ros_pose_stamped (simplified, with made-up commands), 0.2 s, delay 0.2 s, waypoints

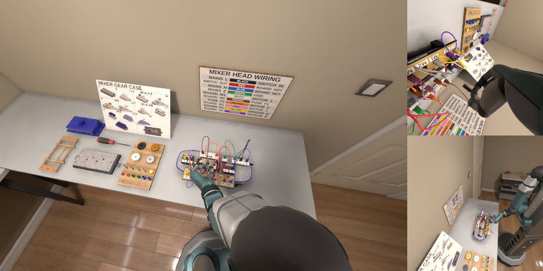R -4 496 217, 45 81 -37, -89 45 -8, 0, tips 18 41 107, 19 52 109, 6 45 63. Base. Head 82 58. Camera -51 241 855, 7 52 -85, 99 -14 0
pose: {position: {x: -0.0039, y: 0.4956, z: 0.2171}, orientation: {x: -0.452, y: 0.695, z: 0.263, w: 0.494}}
gripper: {position: 0.0000}
thumb: {thumb_x: 0.0182, thumb_y: 0.0407, thumb_z: 0.1070}
index: {index_x: 0.0191, index_y: 0.0516, index_z: 0.1086}
middle: {middle_x: 0.0063, middle_y: 0.0454, middle_z: 0.0626}
base: {forward: 0.0000, left: 0.0000, turn_left: 0.000}
head: {pan: 1.432, tilt: 1.014}

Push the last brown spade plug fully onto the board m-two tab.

pose: {position: {x: 0.0044, y: 0.4823, z: 0.1911}, orientation: {x: -0.462, y: 0.632, z: 0.276, w: 0.558}}
thumb: {thumb_x: 0.0201, thumb_y: 0.0549, thumb_z: 0.0971}
index: {index_x: 0.0220, index_y: 0.0385, index_z: 0.0986}
middle: {middle_x: 0.0063, middle_y: 0.0453, middle_z: 0.0618}
base: {forward: -0.0001, left: 0.0000, turn_left: 0.001}
head: {pan: 1.422, tilt: 1.013}
